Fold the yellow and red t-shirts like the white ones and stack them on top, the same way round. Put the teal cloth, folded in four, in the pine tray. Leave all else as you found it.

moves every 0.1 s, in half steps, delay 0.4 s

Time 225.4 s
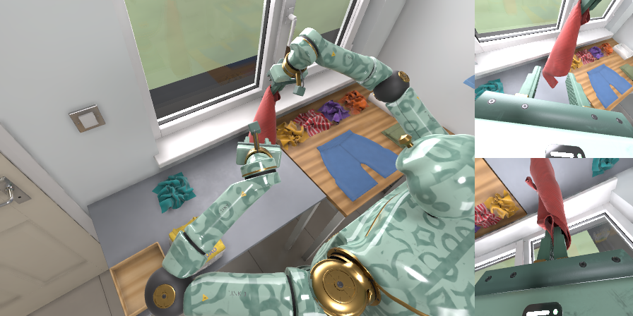C552 R536638426476593529410490457003e617612405 L520643375507547588600500492046e473638273

R519502479482500487500 L504582498500514500500
R517502481485500487500 L504576498500514500500
R516502482487500488500 L504570498500512500500
R515500484487502491500 L504562498500510500500
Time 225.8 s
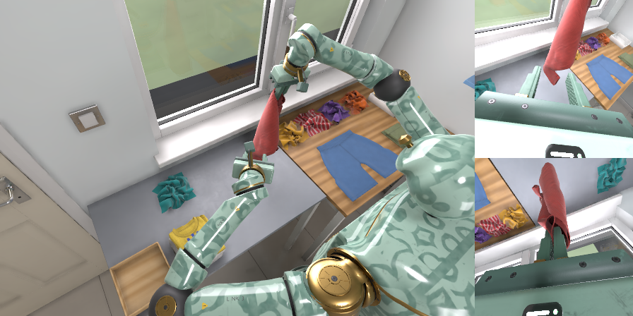C552 R540639422485597517410494458003e616609403 L521662375515547587598500482046e474647267

R513500485487502491500 L504556498500508500500
R512500487491500492500 L503544500500508500500
R508500491493500493500 L501534499500506500500
R505500494 L501518499
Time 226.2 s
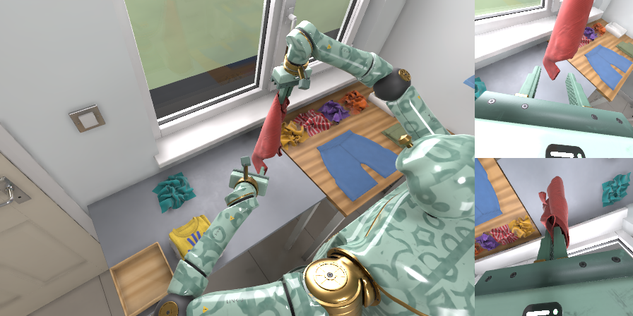C552 R544640418494600506409498458003e614608401 L521677375523547585596500473046e475654264

hold
R503498500
hold
hold
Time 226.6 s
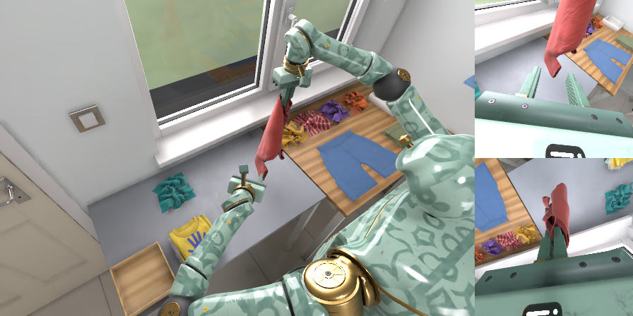C552 R546640416500600500409499459003e613607400 L522686375528547584595500469046e476657263

hold
hold
hold
hold
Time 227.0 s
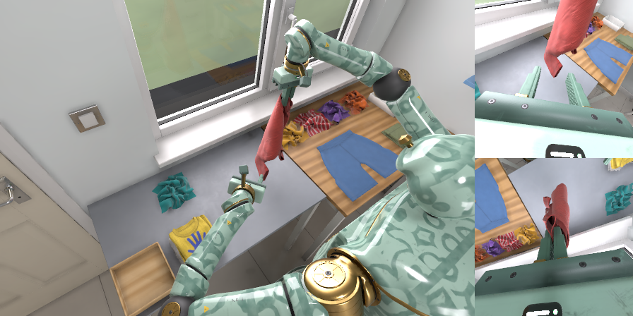C552 R546640416500600500409499459003e613607400 L522686375528547584595500469046e476657263

hold
hold
hold
hold
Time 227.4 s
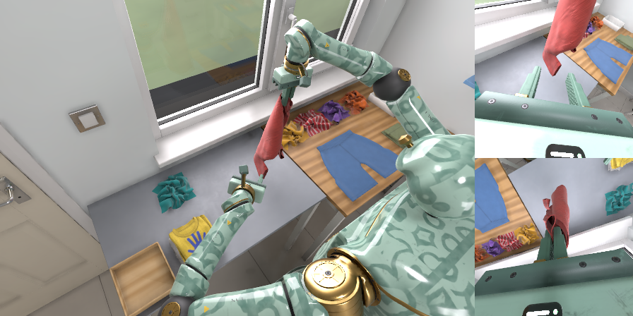C552 R546640416500600500409499459003e613607400 L522686375528547584595500469046e476657263

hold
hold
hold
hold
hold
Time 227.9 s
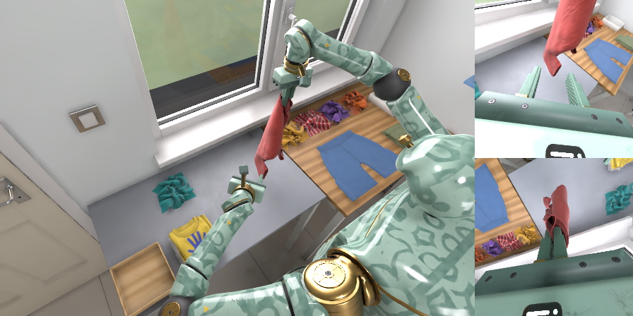C552 R546640416500600500409499459003e613607400 L522686375528547584595500469046e476657263

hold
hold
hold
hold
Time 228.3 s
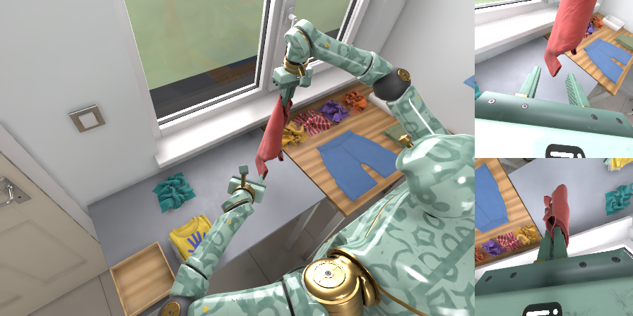C552 R546640416500600500409499459003e613607400 L522686375528547584595500469046e476657263

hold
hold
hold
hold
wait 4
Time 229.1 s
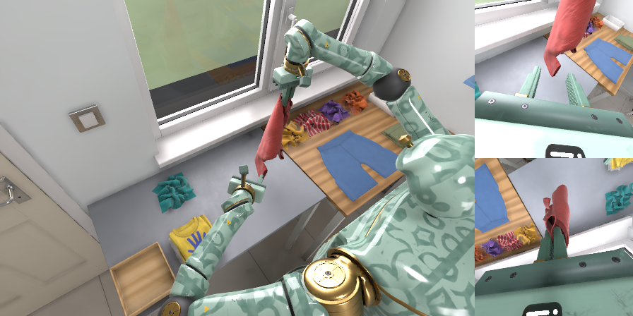C552 R546640416500600500409499459003e613607400 L522686375528547584595500469046e476657263

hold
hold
R503500500503498497500
R507500501505498494500
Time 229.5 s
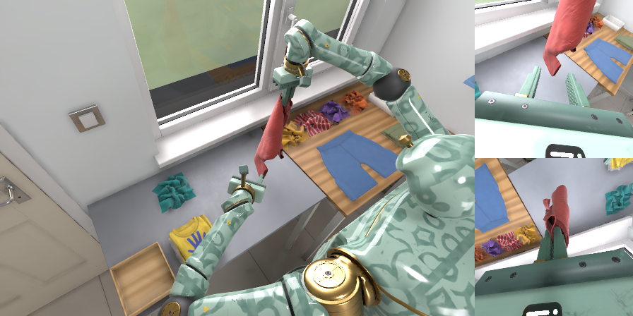C552 R546640416500600500409499459003e613607400 L522686375528547584595500469046e476657263

R510498501507498493500
R511498499508498491500
R513498501509498490500
R514498502511496488500
R517498502511496485500
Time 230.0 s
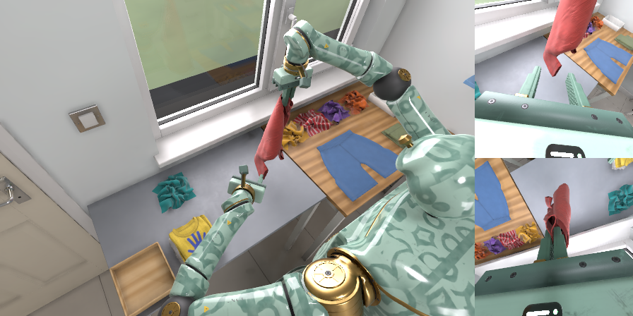C552 R547640416502600502409503458003e613606400 L522686375528547584595500469046e476657263

R517498502512496484500
R517498502515496484500
R517498502515494484500
R520498502515494484500
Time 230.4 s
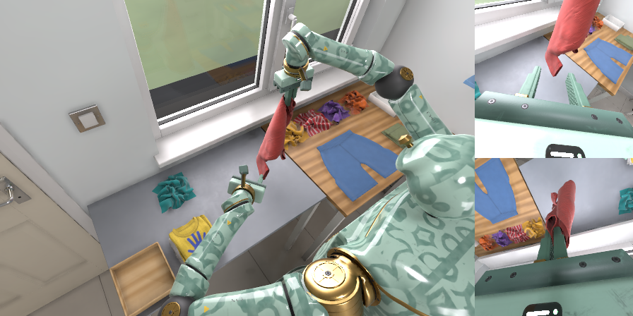C552 R549640417510599509411513456003e613604398 L522686375528547584595500469046e476657263

R520498502515496481500
R519498503516496479500
R519496503517494481500
R519496503517494481500
